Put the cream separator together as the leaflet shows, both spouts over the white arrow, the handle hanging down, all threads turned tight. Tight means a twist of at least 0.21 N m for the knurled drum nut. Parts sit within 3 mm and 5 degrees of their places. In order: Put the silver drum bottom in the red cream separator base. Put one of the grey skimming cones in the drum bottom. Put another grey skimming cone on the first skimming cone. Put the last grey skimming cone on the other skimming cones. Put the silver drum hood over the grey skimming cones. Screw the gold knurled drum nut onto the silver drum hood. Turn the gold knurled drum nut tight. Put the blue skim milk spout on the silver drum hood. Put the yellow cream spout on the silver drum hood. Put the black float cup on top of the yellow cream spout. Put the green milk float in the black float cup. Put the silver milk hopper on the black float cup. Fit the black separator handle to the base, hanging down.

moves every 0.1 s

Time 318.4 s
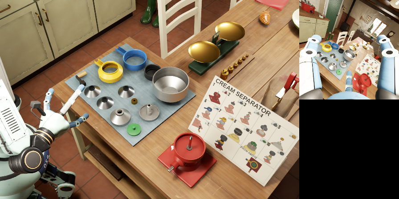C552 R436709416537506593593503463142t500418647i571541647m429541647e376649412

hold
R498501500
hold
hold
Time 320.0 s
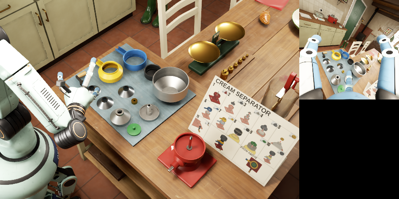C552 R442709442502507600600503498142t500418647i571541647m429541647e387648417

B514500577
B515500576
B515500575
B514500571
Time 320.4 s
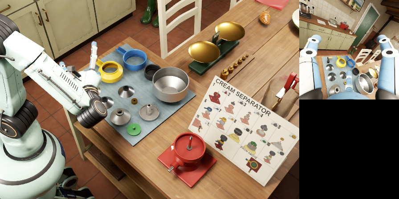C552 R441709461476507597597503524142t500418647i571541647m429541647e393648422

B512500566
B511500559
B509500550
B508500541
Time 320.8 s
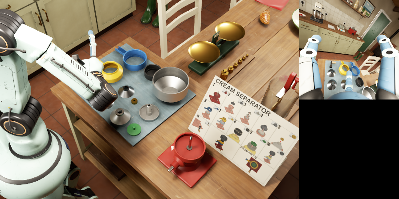C552 R437709473459507591591503540142t500418647i571541647m429541647e397648428

B506500531
B504500521
B502500510
hold
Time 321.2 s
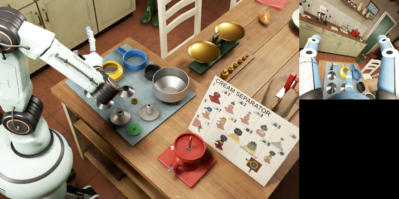C552 R435709477455507589589503545142t500418647i571541647m429541647e398648430

hold
R502507500495500502500t500508500i493496500m507496500 B500500500
R505516500488499505500t500512500i490494500m510494500
R507524500482498508500t500511500i490494500m510494500
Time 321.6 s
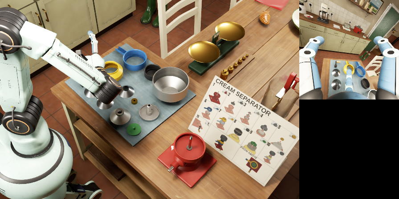C552 R436714477453515587588513545129t500427647i563536647m437536647e399648430

R509530501478499509500t500509499i491495499m509495499
R510533501475499510500t500506500i491495500m509495500
R510533500475499509500t500505500i490495500m510495500
R512534499475500508500t500505500i490494500m510494500
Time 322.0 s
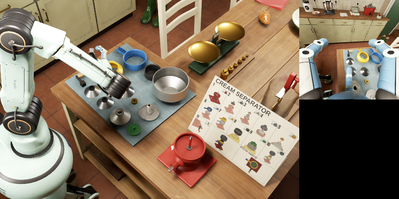C552 R440729477447537576583541537108t500435647i552530647m448530647e406649431

R514534499474501507500t500507500i490494500m510494500
R516534499473502506500t500508500i490494500m510494500
R517534498474504504500t500508500i490494500m510494500
R519534497474505502500t500508500i490494500m510494500
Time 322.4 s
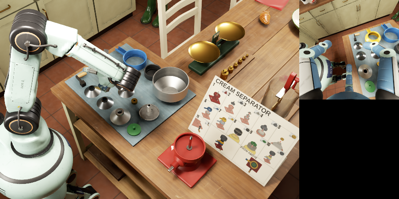C552 R447746475445560559579559514084t500444647i541523647m459523647e414652433

R521534496474505500500t500508500i490494500m510494500
R525534498474506498500t500509500i489494500m511494500
R528534499475508496500t500510500i489494500m511494500
R531533500476509494500t500512500i491495500m509495500
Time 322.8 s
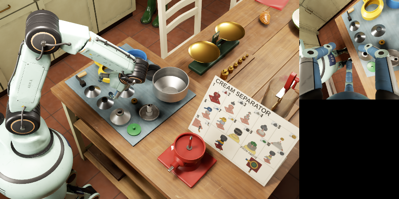C552 R459762474452580536581556483058t500455647i529517647m471517647e422656437

R534532502477510491500t500512500i495497500m505497500
R537530505479511489500t500512500i497498500m503498500
R540529509480512487500t500503499i498499499m502499499
R542527513483512485500t500508497i488493495m512493495
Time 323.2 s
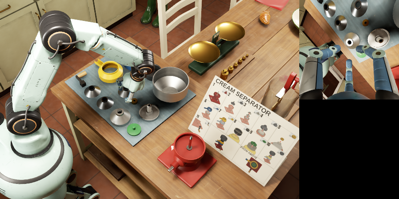C552 R477775476470594515583533455044t500466646i524514646m476514646e430661444

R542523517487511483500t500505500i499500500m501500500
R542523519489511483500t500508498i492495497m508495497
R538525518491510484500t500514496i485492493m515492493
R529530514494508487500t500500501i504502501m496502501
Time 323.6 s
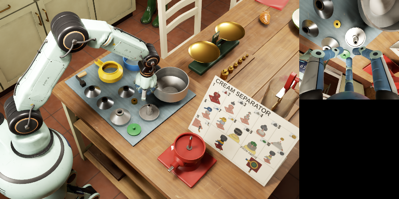C552 R495787483494600502579506439017t500478643i512507642m488507642e436668452

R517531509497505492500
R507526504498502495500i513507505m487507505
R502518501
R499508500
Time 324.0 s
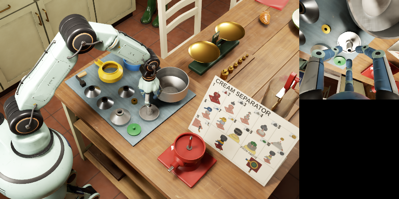C552 R498796485500600500577500437038t500472647i523513646m477513646e441674457

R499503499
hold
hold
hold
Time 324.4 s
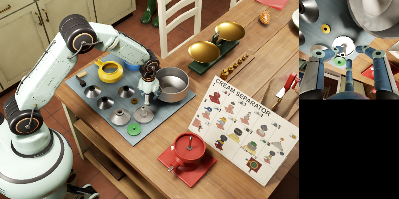C552 R498797485500600500577500437040t500472647i524514646m476514646e441674457

hold
R497500496
R494501492
R494501491
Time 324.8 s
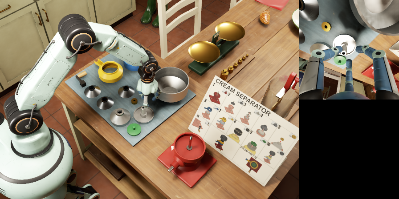C552 R497797483500600500577500437040t500472647i524514646m476514646e440673456

R495501492
R497500495
hold
hold
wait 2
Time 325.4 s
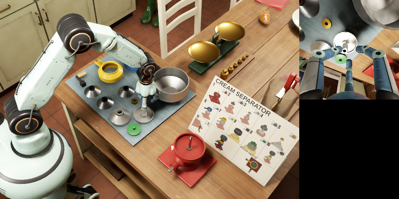C552 R495797481500600500577500437040t500472647i524514646m476514646e440672455

R495500498
R491500496
R490500496
R492500497
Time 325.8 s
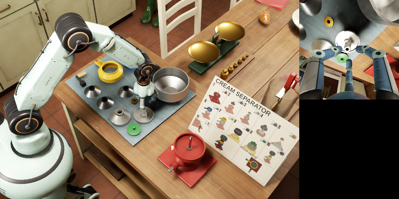C552 R492797480500600500577500437040t500472647i524514646m476514646e438671454

R495500498
hold
hold
hold
hold
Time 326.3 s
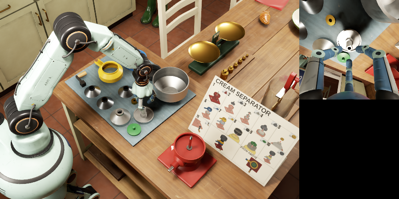C552 R491797479500600500577500437040t500472647i524514646m476514646e438670454

R501507500
R501515500
R500521500
R500524501t500506500i495498500m505498500
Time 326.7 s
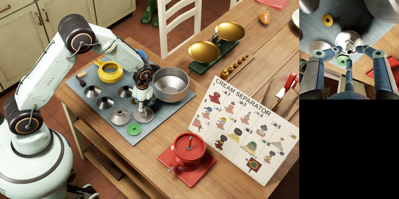C552 R491804479500600500577500437040t500472647i524514646m476514646e441673456

R500520501t500512500i490495500m510494500
R500513500t500512500i490494500
R500506499t500503499i497498499m503498499
Rt500509496i488493494m512493494
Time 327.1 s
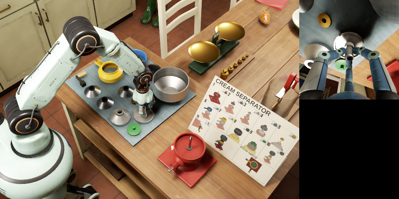C552 R491809479500600500577500437021t500482646i516509646m484509646e444676457

R500500500t500516492i481489489m519489489
Rt500519491i478488487m522488487
hold
Rt500518490i477487485m522486485
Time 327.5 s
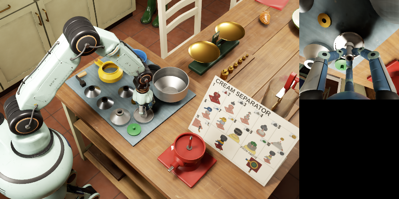C552 R491809479500600500578500437016t500485645i514508645m486509645e444677457

Rt500513494i484490491m516490491
hold
R500498500
R500491500
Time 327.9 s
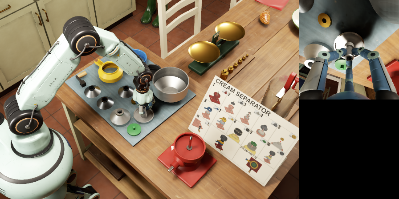C552 R491809479500600500577500437016t500484646i514508645m486508645e443676457

R501482499
R504470495
R509461489t500514493i483490490m517490490
R518460479t500516491i481489488m519489488
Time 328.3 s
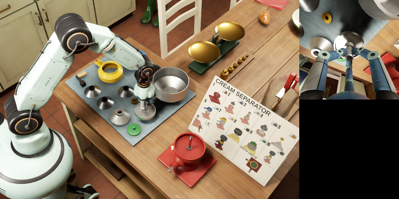C552 R494795476501600500578500437016t500484646i514508645m486508645e439670453

R526464470500500501500t500517490i479488486m521488486
R529468467t500518490i478487486m522487486
R530467465i478487485m523487485
R530467465t500518490i478486485m524487484
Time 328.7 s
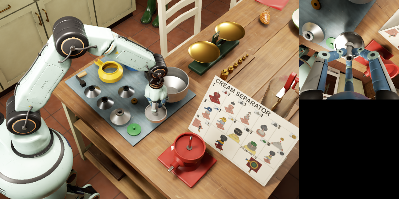C552 R507780461500600501577501437015t500485646i513508645m486508645e438667444

R529469467
R530468466
R530468466
R530468466
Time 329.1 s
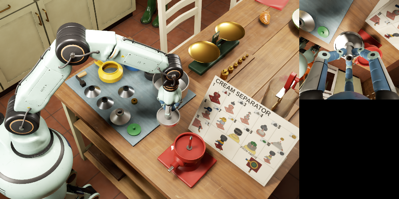C552 R520766446499600501577501437015t500485646i513508645m486508645e441667437

R530470466
R532473463
R533480462
R532489464
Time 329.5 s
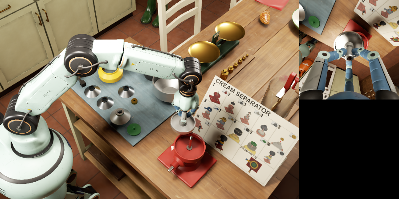C552 R535756430499600501577501437015t500485645i513508645m486508645e449673430

R529496467
R519503479
R508507491
hold
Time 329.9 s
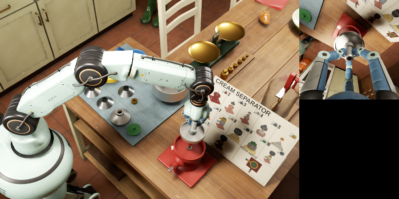C552 R542757423499600501577501437015t500485646i513508645m486508645e456680426

R500501500
hold
hold
hold
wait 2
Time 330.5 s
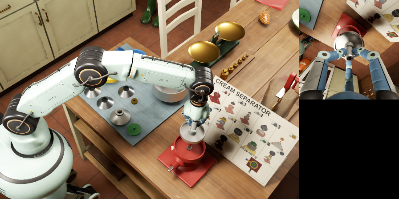C552 R542758423500600500577501437015t500485646i513508645m486508645e456681426

R498502497499500499500
R496506494
R497512495
R499517497
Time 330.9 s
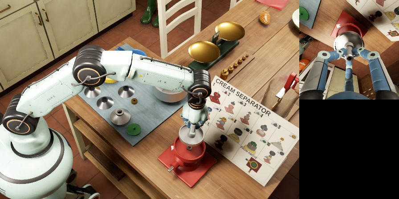C552 R541761421501600500577499437015t500485645i513508645m486508645e455680425

R500521499
R500521500
R500521500i479485485m524488484
R500521500
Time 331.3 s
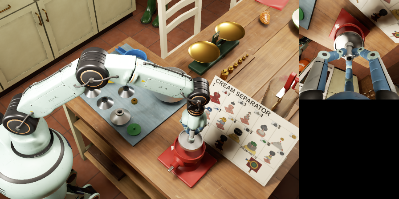C552 R541770421500600499577499437015t500485646i513508645m486508645e457682425

R500521500
R500520501
R500516501
R500512500
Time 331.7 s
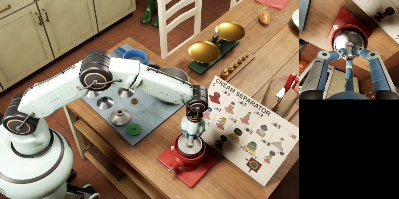C552 R541779421500600499577499437015t500485646i514508645m486508645e459685425

R500510500
R500508500
R500504500
hold
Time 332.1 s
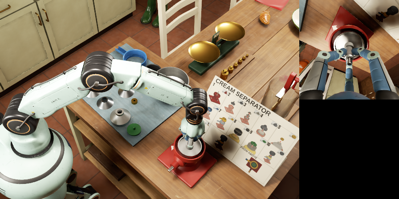C552 R541783421501600499577499437015t500485645i514508645m486508645e460686425

hold
Rt500510495i488492493m513493493
R500500500t500499500i499500500m501500500
Rt500498500i502501500m498501500
R500500500t500496500i503502500m497502500
Rt500491500i507504500m493504500
Rt500490500i509505500m491505500
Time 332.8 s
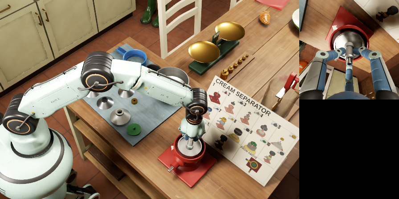C552 R541783421500600499577499437022t500481646i516510646m484510645e460686425

Rt500493501i506503501m494503501
R500498500
R500492500
R499483500
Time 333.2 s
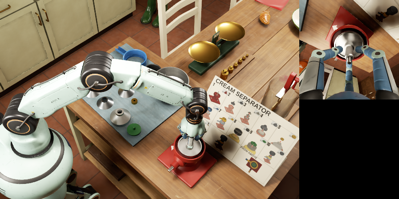C552 R541781421500600499577499437038t500473647i523513646m477513646e460685425

R498472503
R494465508t500495500i505503500m495503500
R485473521
R476488533m496502500
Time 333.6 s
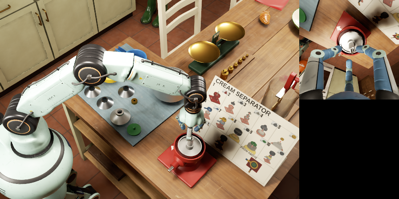C552 R537769425501600500577499437044t500470647i526515647m474515646e454678428

R471501540
R470509541
R470514542
R470516541
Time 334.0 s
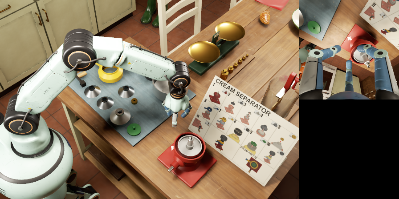C552 R524772443501600499577499437048t500468647i528516647m473516646e446671436

R470517542
R470517541
R470517542
R470517542
